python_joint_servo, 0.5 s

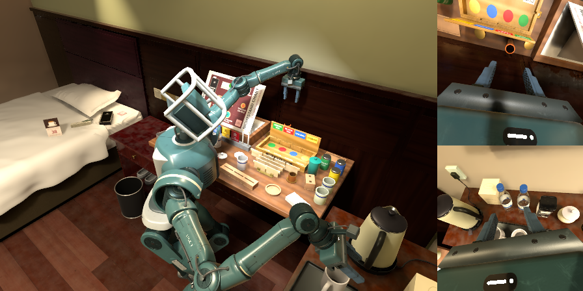R joints 75 59 -38 92 -126 86 27, 593 -433 559, 75 -14 -64, -18 -98 1, 56. L joints 132 50 -118 42 -81 109 -134, 489 548 577, 4 8 -100, -87 50 1, 57. Torso joints 322. Base. Camera 288 -896 1239, -11 81 -57, 99 14 0
right.servo_j([1.312, 1.033, -0.656, 1.604, -2.192, 1.505, 0.472])
right.gripper.move(0.056)
left.servo_j([2.297, 0.871, -2.067, 0.726, -1.409, 1.903, -2.334])
left.gripper.move(0.057)
torso.move(0.322)
base.move(0.000, 0.000, 0.000)

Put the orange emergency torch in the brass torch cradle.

left.servo_j([2.201, 1.028, -2.062, 0.966, -1.425, 1.748, -2.224])
